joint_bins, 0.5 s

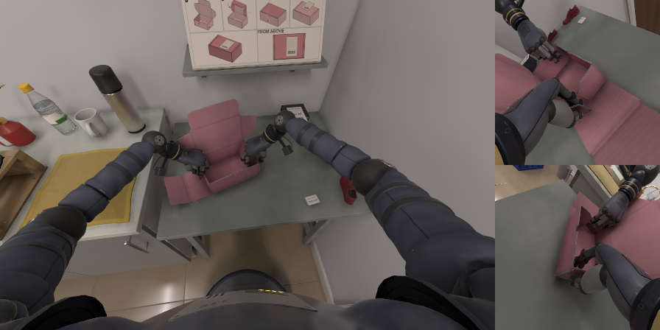R joints 56 19 -64 59 88 -68 -72, 577 -63 57, 6 -3 -100, -13 99 -4, 20, tips 16 35 123, 24 66 125, 6 73 124, -10 41 60, -21 40 55. L joints 42 34 -50 73 85 -66 -68, 548 168 39, 4 0 -100, -9 100 -1, 0, tips 13 -37 123, 23 -48 125, 5 -50 123, -10 -43 54, -22 -42 51. Torso joints 769. Base. Head -3 54. Camera 115 -7 672, 59 -3 -81, -5 -100 0

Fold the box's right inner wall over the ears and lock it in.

136 111 132 87 142 106 93 3 128 134 125 128 125 127 128 125 127 128 129 127 128 129 127 128 128 128 128 128 128 128 0 128 128 128 128 128 128 128 128 128 128 128 128 128 128 128 128 128 128 128 128 128
